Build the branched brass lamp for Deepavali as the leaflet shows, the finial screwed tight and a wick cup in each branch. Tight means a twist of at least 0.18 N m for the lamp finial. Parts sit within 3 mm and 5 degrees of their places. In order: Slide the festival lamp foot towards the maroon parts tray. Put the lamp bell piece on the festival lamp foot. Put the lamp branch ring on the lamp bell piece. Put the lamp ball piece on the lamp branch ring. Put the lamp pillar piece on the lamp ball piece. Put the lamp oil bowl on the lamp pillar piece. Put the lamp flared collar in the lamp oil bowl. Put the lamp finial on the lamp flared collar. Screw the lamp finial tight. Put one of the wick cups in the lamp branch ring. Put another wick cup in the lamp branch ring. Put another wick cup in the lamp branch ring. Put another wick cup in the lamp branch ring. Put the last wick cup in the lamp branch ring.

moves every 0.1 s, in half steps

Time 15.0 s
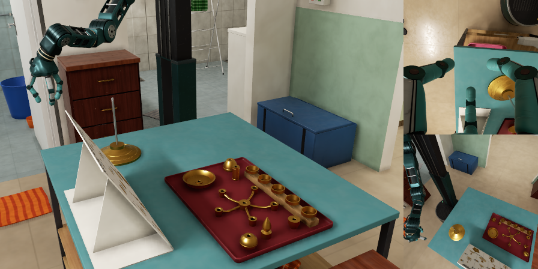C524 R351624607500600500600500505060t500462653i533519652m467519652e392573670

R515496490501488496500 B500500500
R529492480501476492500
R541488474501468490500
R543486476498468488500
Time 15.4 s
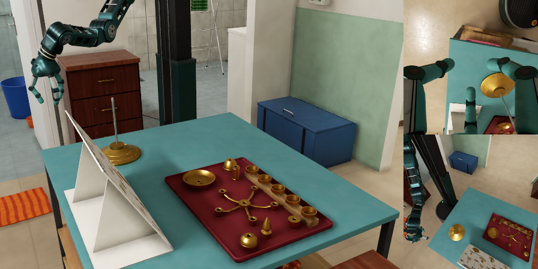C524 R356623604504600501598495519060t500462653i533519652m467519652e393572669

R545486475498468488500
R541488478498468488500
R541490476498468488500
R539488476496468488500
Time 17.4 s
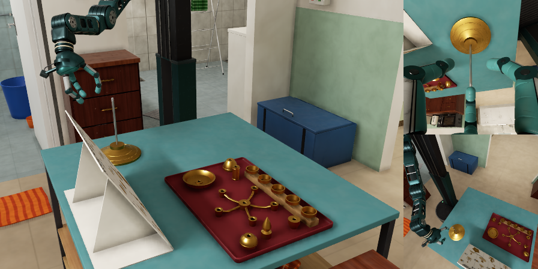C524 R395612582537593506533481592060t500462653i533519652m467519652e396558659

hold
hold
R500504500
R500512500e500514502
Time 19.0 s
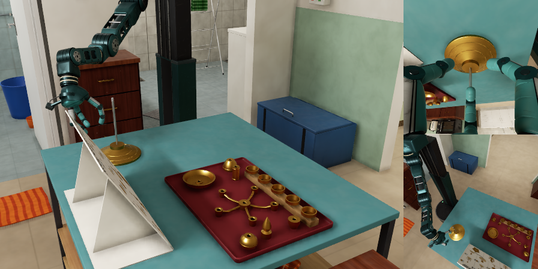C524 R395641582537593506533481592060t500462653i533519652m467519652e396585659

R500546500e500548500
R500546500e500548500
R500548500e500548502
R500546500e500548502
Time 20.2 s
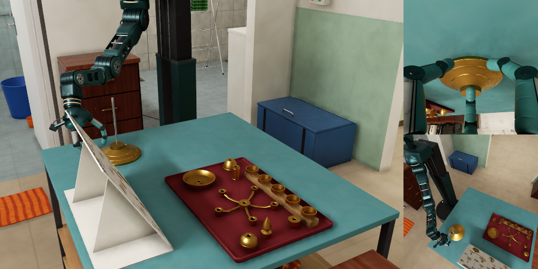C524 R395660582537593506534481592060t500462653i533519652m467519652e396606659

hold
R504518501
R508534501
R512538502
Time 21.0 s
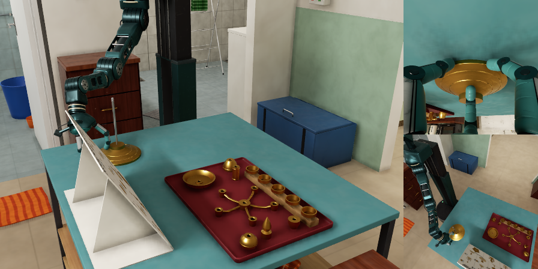C524 R398665583538593504534482592055t500462653i533519652m474515649e398609660

R550514509m493504503
R570514512m489507505
R595516515m485509506
R618518517i494496500m479512507
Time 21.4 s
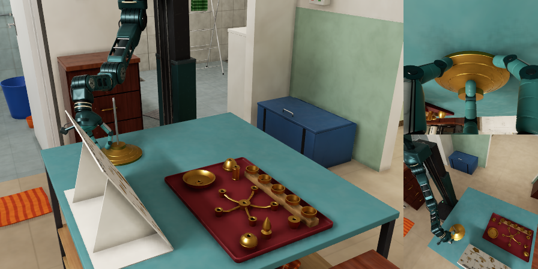C524 R404664584536593503535484592055t500458653i544526653m488507646e402614662

R634522519i488493499m470517508
R642528520506498497500t500504499i491495499m478513510
R487504492501500504500t500508498i489493498m480511509 B500500500
Rt500509498i492495498m482510508
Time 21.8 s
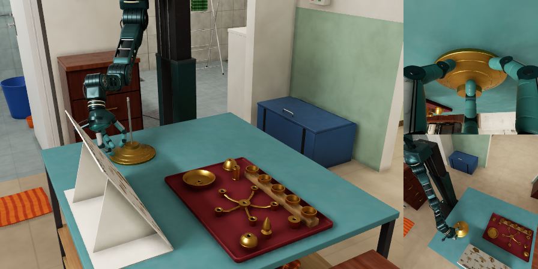C524 R410663584536593504535483592049t500466652i535520652m480512650e407617663

R450502489t500507498i491495498m492505502
R496504503t500505498i493496498m502499498
Rt500503499i494497499m504498498
R498498502t500491502i505503502m490506502
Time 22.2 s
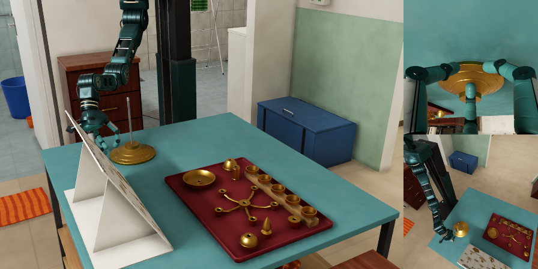C524 R408663584536593503535484592039t500472650i526515650m479512649e404616663

hold
R502502498m489506503
R502500500
R502498500500500498500
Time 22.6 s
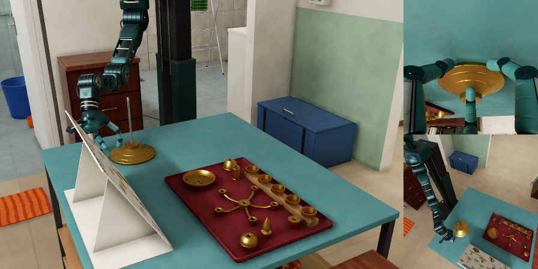C524 R408663584535593503535484592059t500462652i533519652m467519652e404616663

R502500500501498492500
R502502498502498486500
R500504498505498479500
R499502496505498477500
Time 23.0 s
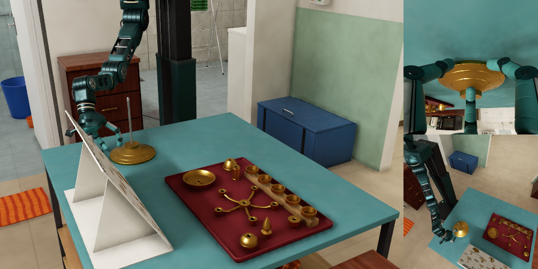C524 R408664583546589506531478592060t500462652i533519652m467519652e401613661

R499502496503498479500
R500504498502498484500
R504508501501498490500
R510510503501500496500
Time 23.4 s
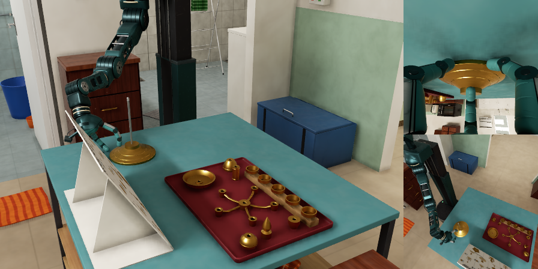C524 R409665583554584508528474592060t500462652i533519652m467519652e398607659

R517510504
R521504503
R523502505
R527502506500500498500
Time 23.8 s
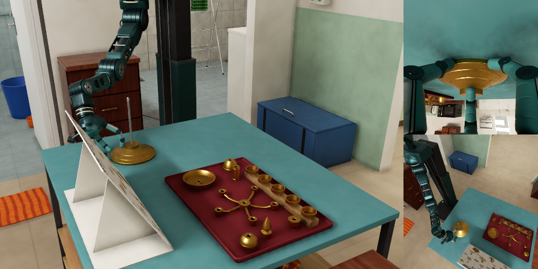C524 R412665583554584507528474592061t500462652i535520652m467519652e400610660

R535502507
R540502508
R538504509i496498500
Ri493496501
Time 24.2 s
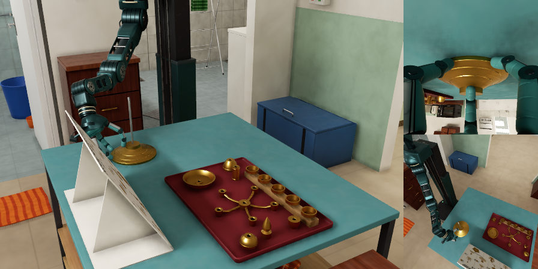C524 R414665584553584507528475593063t500461652i539522653m470517652e401612661

Ri491495500m496502501
Ri490494500m495503501
R525508504i489494499m494503501
R516508502t500502501i488493499
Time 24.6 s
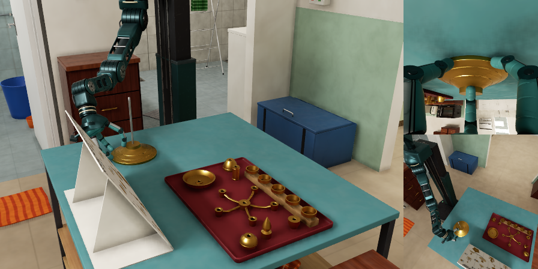C524 R414665584553584507528475593063t500460652i539522653m470517652e401612661

R506508501i487492499m493504502
R496508499i486492499m493504502
R490508497i485491497m493504501
R485508496t500502500i486492497m494504501
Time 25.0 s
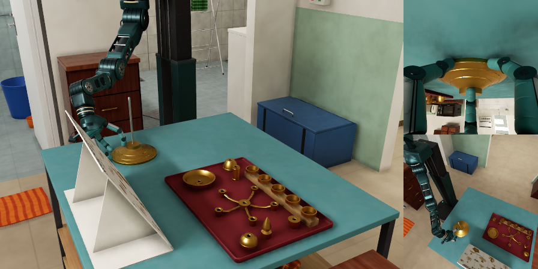C524 R412665584554584508527473592061t500462653i533519653m464521653e400610660

R483506494m497502500
Rm502499500
R500504500i496498498m504498499
R510504503t500498499i504502500
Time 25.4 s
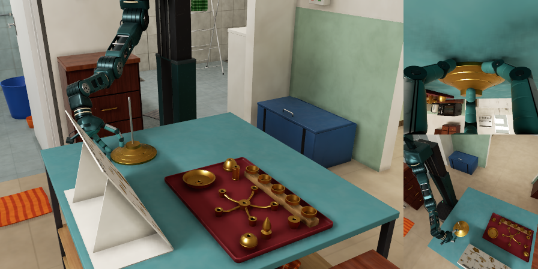C524 R410666583555583507528474592054t500464653i525514651m465520653e398608659

R517506504t500498500i506503501
R525508506t500497500i507504501
R531508508i507504501
R540508508i505503501
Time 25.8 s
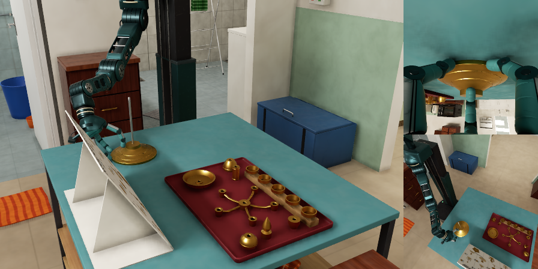C524 R412666583554584507528475593060t500462652i533519651m466520652e400611660

R544510508t500498500i503502501
R550510511t500498500i501501502
R556512512
R560512511i497498502
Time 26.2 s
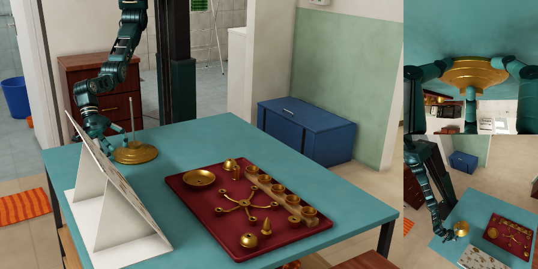C524 R416665584553585507528475593063t500459652i540523652m472516651e402613661

R558514512i494497502m495503502
R546516508t500502501i492496502
Ri492495501m493504502
Rt500503500i491495501m492505502
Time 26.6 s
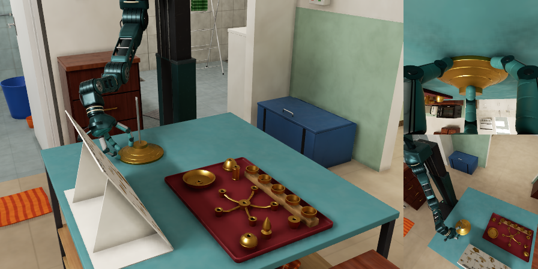C524 R420665585553584507528474592063t500459653i539522653m471517652e405615662

R521518505t500504500i490494500
Ri489494500m491505502
Rt500505500i488493500m491505502
R529518504t500505499i487493499m490506502
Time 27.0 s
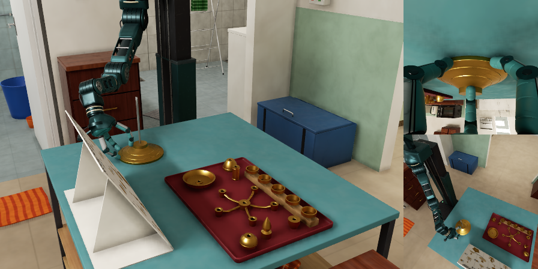C524 R420665585553584507528474592063t500459653i538522654m470517652e405615662

R546516508t500506499i487492498
R564516509i486492498m489506502
R581516513t500506499i485491497m488507502
R585516514t500507499i484491497m488507502
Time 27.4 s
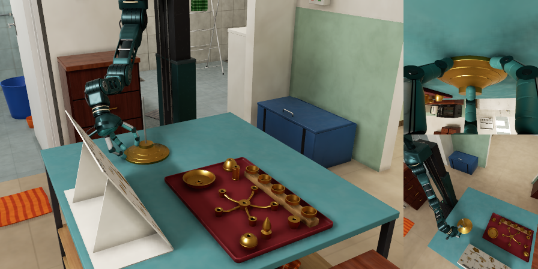C524 R427665586553584507528474592063t500459653i538522654m470517652e408617663

R579516515i483490497m487507502
R575516513i483490496m487508502
R573516514t500508499i482490496m486508502
R575516513t500508498i481489495
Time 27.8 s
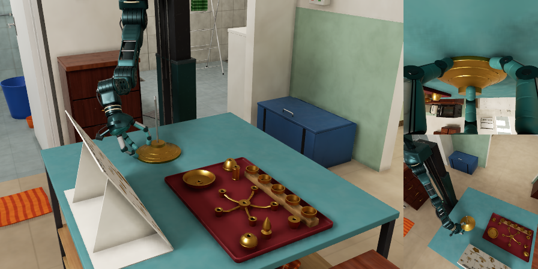C524 R437665587554584507529474592063t500460653i537521654m469518652e413620665

R577516515t500509498m485508502
R579516515i480489495
R577516515i480488494m485509502
R575514515t500509498i480488494m484509502
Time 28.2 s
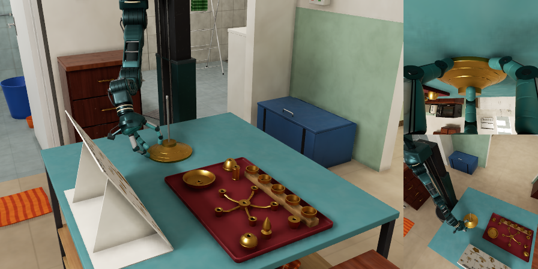C524 R447665589554584506529475592062t500460653i536521653m468518652e418622666

R575514515t500509498i480488494
R575514515t500510498i479488494
R575514515i479488494m484509502
R577514515
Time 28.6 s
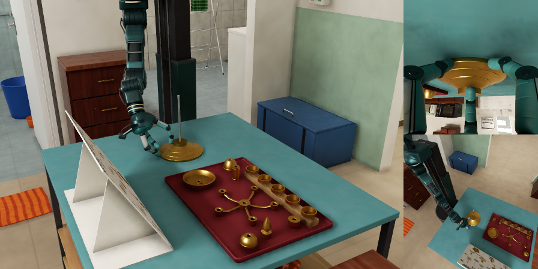C524 R457665590554584506529474592061t500461652i535520653m468519652e423623667

R577514515i479488493
R575512515
R575512515i479488493
R575512515t500509499
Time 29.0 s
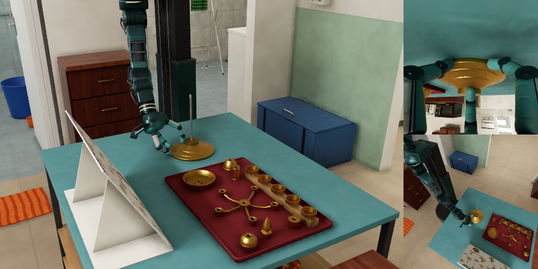C524 R467665592554584506529474592061t500462652i534520652m467519653e428623668

R575512515m485509501
R575512517i479488493
R575512517
R573512516
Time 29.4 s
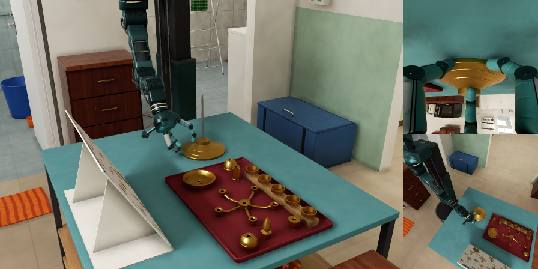C524 R478665593554584506529475592060t500462652i533519652m466520653e434623669

R569512514
R557510514
R528506510m487508501
R501502504t500507499
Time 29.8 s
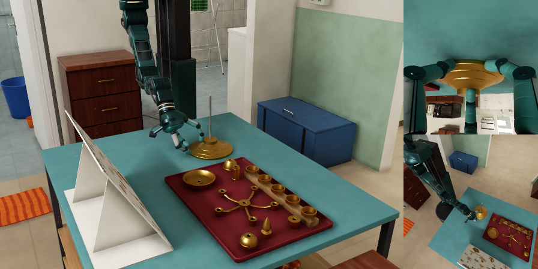C524 R483666595554584507528474592058t500465652i528516651m462522653e437622669

R484496500i484491494m489506501
R479490497t500503499i489493495m493504501
R481492497t500498500i506503502m498501500
Rt500494501i515509505m508495499
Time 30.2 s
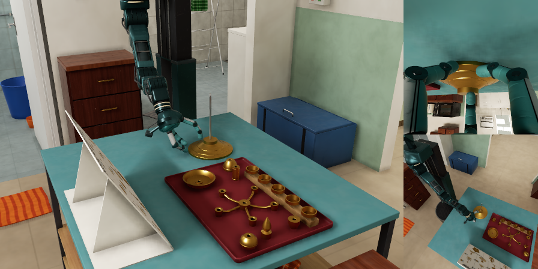C524 R480664594555583508528473592055t500468651i519511648m455526654e435622669

Rt500493501i516509506m511493499
R498500500i511506503m510494499
Rm506496499
R500500500
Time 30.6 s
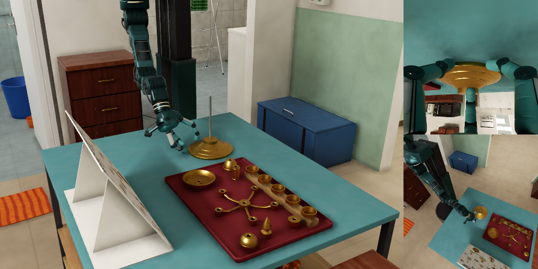C524 R479664594555583508528473592060t500462652i532519652m466520652e434622669

R502494500e502492500
R502480500e502478500
R502462502e502462500
R500448502e502454500
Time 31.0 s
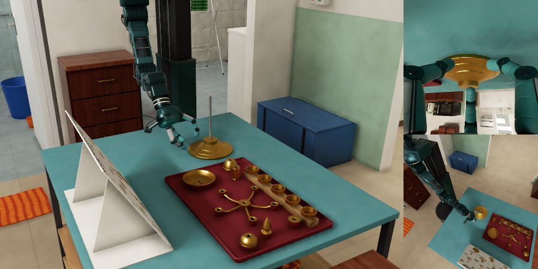C524 R479659594555583508528473592060t500462652i533519652m466519652e434618669

R500444502e502452498
R500448500e500454498
R500454500e500454498
R500464500e500456500
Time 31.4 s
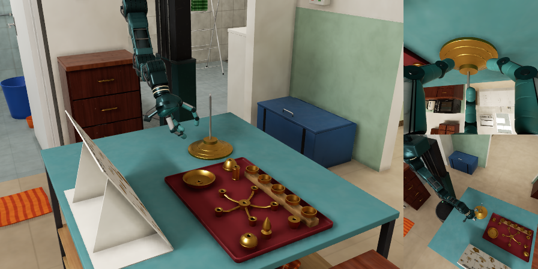C524 R479648594555583508528473592060t500462652i533519652m466519652e434609668

R500480500e500468502
hold
hold
hold
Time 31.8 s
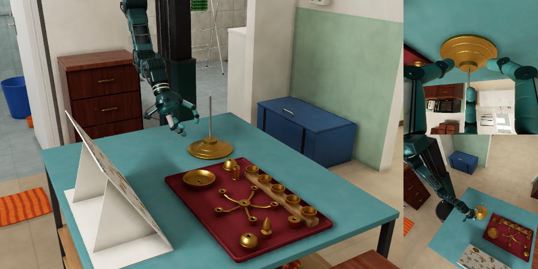C524 R479647594555583508528473592060t500462652i533519652m466519652e434604669

hold
R490474499
R480452499502502502500t500497500i503502500m498501500
R471450496505512503500t500491500i508505500m493504500
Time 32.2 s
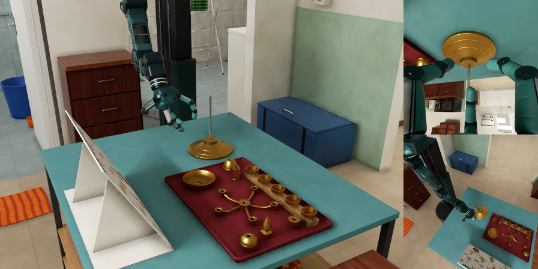C524 R477641594554584508529473592063t500460652i534520652m466520652e434604668

R465468497511524506500t500486500i513507500m488507500
R459488498516538510500t500483500i515509500m485509500
R455500496520548511500
R451512497522558513500
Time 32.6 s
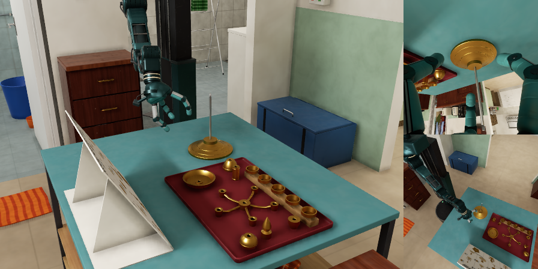C524 R468639593550586502556466576097t500443652i549528652m451528652e433603667

R447516498524564513500
R445520500524568511500
R445520498522568509500
R445522496520568509500
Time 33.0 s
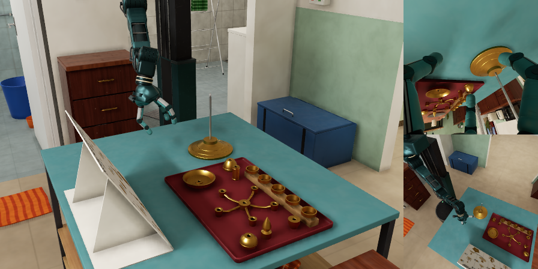C524 R456643593543590493586461535099t500442652i550529652m450529652e432601665

R445522496519570507500
R447522496517570506500
R447522496515570504500
R445524496514572502500
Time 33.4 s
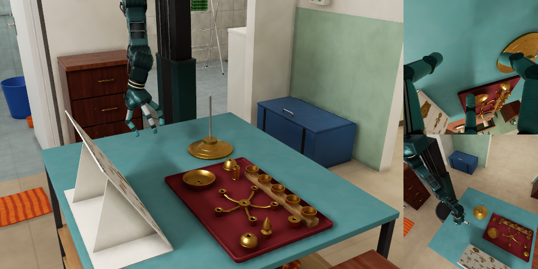C524 R445648591534593484592463484099t500442652i550529652m450529652e430597662

R445524496512570500500
R450522493510566499500
R455520494508558497500
R463516495508550497500
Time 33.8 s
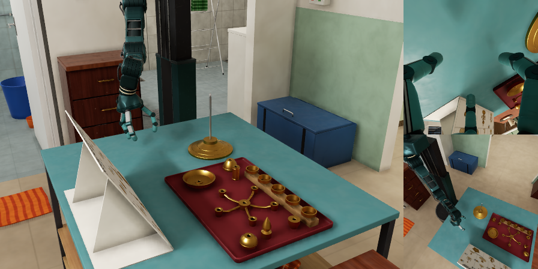C524 R435653590527593476574464443099t500442652i550529652m450529652e425593660

R467516495506544497500
R463516495503548495500
R455520496503556493500
R449520499503566492500
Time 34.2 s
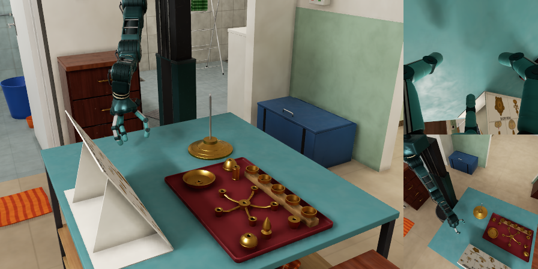C524 R426657589520593470547464419099t500442652i550529652m450529652e420591658

R445516498503570492500
R445512498503570490500
R449506495502572486500
R453502497504572483500
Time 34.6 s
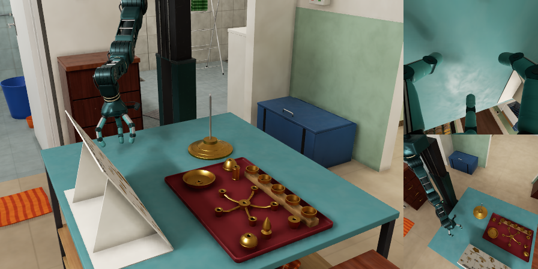C524 R415659588511592464498464407099t500442652i550529652m450529652e413592658

R453500499505572481500
R454502503503570479500
R455504509503570479500
R456506516501570480500
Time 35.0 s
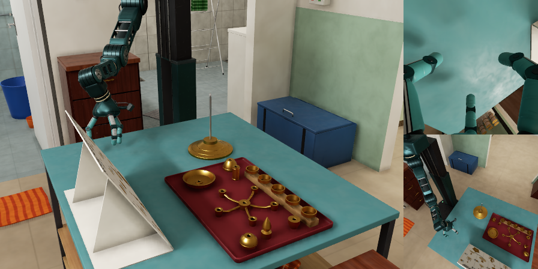C524 R406659589505592462448470420099t500442652i550529652m450529652e405596661

R455504523499570480500
R455502537497570480500
R456496545497566480500
R463492550497558482500
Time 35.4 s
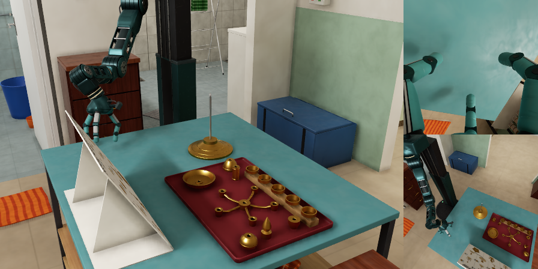C524 R397659596499591459413479455099t500442652i550529652m450529652e400611673

R466488547496548486500
R468486547496544488500
R467484551496546486500
R462480562496556484500
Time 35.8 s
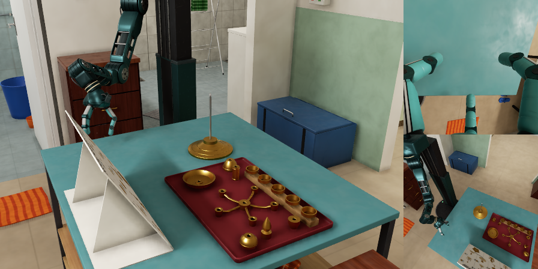C524 R390656607494591458402488487099t500442652i550529652m450529652e398621686

R456476571493564481500
R452474576491568479500
R451474578489568479500
R452476576489568479500
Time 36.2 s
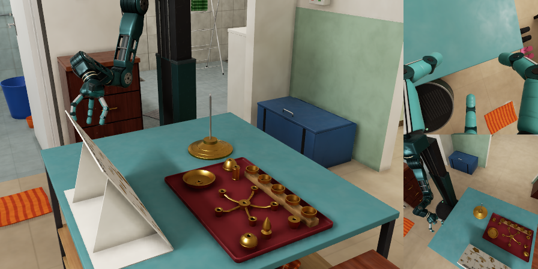C524 R380650623487589457406503535099t500442652i550529652m450529652e399630702

R452478574487568480500
R456478571485566480500
R459480567485562482500
R467484551488548486500
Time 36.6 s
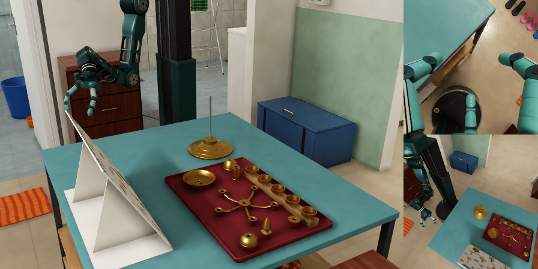C524 R371645637479587455433521571099t500442652i550529652m450529652e403636717

R477490536492534489500
R486496518495518495500
hold
R500500500
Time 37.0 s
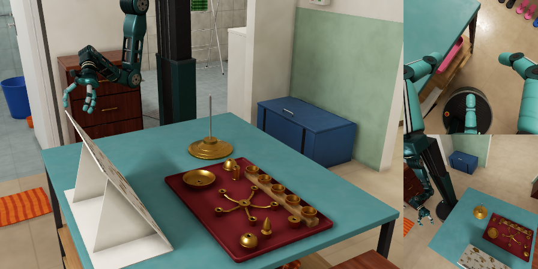C524 R369644640478586455442525577099t500442652i550529652m450529652e406637722

hold
B499500500
B492500498
B480500495
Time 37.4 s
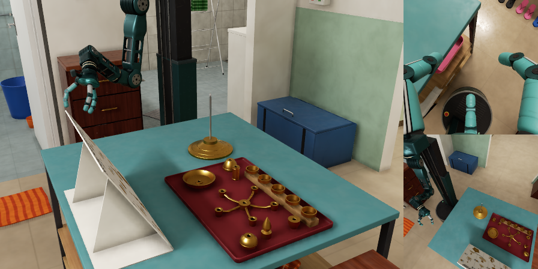C524 R369645641477586455442525578099t500442652i550529652m450529652e407637722

B465500492
B452500489
B442501487
B438501485
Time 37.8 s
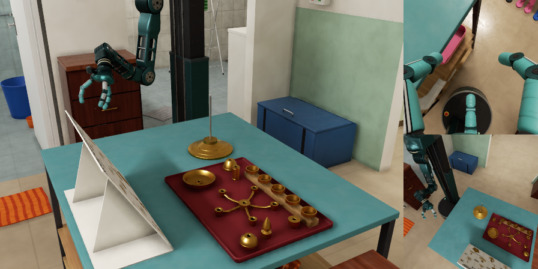C524 R384644654476586456445525579099t500442652i550529652m450529652e421637733

B438501486
B442501487
B450501489
B462500492
